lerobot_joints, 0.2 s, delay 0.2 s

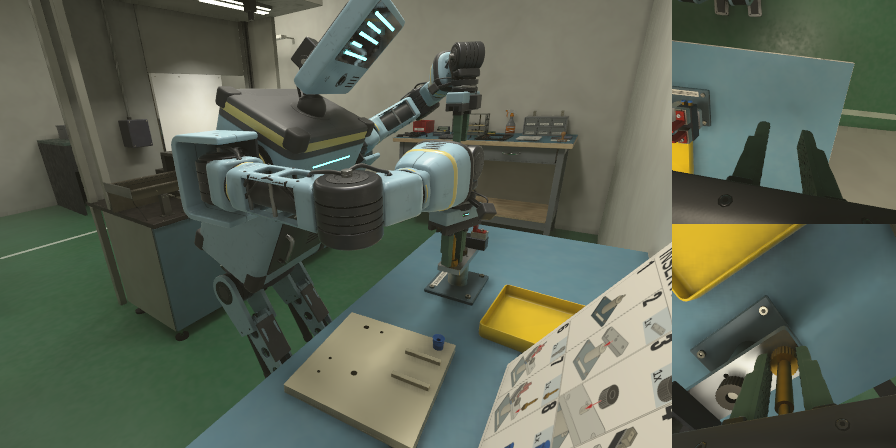R joints 115 16 -86 96 -90 94 106, 469 -15 98, 0 0 -100, -43 -90 0, 25. L joints 156 62 -97 112 -61 110 43, 389 319 315, 0 1 -100, 18 98 1, 28. Torso joints 417. Base. Camera 625 -714 434, -51 79 -34, 85 53 -4
{"right_j1.pos": 114.6, "right_j2.pos": 15.6, "right_j3.pos": -86.1, "right_j4.pos": 96.1, "right_j5.pos": -90.4, "right_j6.pos": 93.6, "right_j7.pos": 105.8, "right_grip.pos": 23, "left_j1.pos": 156.5, "left_j2.pos": 62.2, "left_j3.pos": -97.0, "left_j4.pos": 112.0, "left_j5.pos": -60.5, "left_j6.pos": 109.9, "left_j7.pos": 43.2, "left_grip.pos": 26, "t1.pos": 417.2, "forward.pos": 0.0, "left.pos": 0.0, "turn_left.pos": 0.0}

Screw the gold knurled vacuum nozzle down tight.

{"right_j1.pos": 114.6, "right_j2.pos": 15.4, "right_j3.pos": -86.1, "right_j4.pos": 95.8, "right_j5.pos": -90.4, "right_j6.pos": 93.6, "right_j7.pos": 106.3, "right_grip.pos": 37, "left_j1.pos": 156.5, "left_j2.pos": 62.2, "left_j3.pos": -97.0, "left_j4.pos": 112.0, "left_j5.pos": -60.6, "left_j6.pos": 109.9, "left_j7.pos": 43.2, "left_grip.pos": 26, "t1.pos": 417.2, "forward.pos": -0.1, "left.pos": -0.2, "turn_left.pos": 0.0}
